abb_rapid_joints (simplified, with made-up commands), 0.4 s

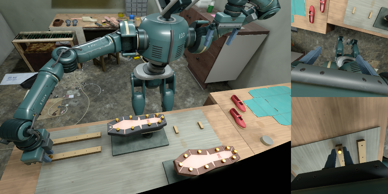R joints 95 60 -114 44 -74 78 -108, 496 -598 938, 1 0 -100, -100 1 -1, 22. L joints 152 51 -99 120 -36 104 -107, 245 187 1261, 0 0 -100, 0 -100 0, 110. Torso joints 420. Base. Camera 775 -298 1541, -65 20 -73, 22 97 7
T_ROB_R: MoveAbsJ [95.0,60.1,-114.2,44.2,-73.6,77.8,-107.8], v10, fine, tool0;
T_ROB_R: g_MoveTo 22.5;
T_ROB_L: MoveAbsJ [152.1,51.1,-98.8,120.3,-35.9,104.2,-106.8], v10, fine, tool0;
T_ROB_L: g_MoveTo 110.0;
Set_torso [420.3];
Set_base [0.0,0.0,0.0];

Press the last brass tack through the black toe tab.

T_ROB_R: MoveAbsJ [94.8,60.0,-114.2,44.1,-73.5,77.6,-107.8], v10, fine, tool0;
T_ROB_R: g_MoveTo 0.5;
Set_base [0.0,-0.2,0.0];
